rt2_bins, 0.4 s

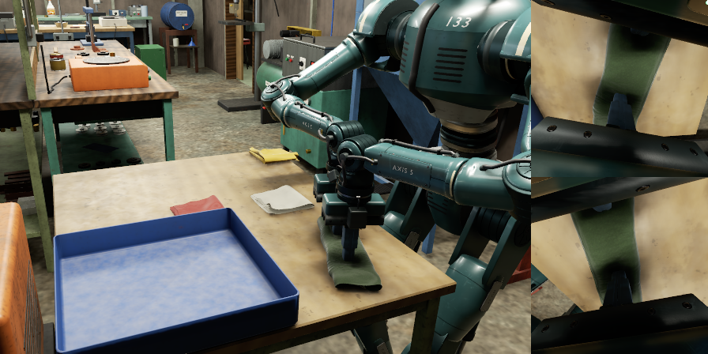R 322 1 29, 0 -1 -100, 93 -38 0, 0. L 366 99 30, 1 0 -100, -92 40 -1, 0. Base. Camera 891 757 518, -43 -83 -37, -89 45 2

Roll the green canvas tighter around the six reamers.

0 135 125 128 128 128 128 245 136 125 126 128 128 128 252 128 128 128
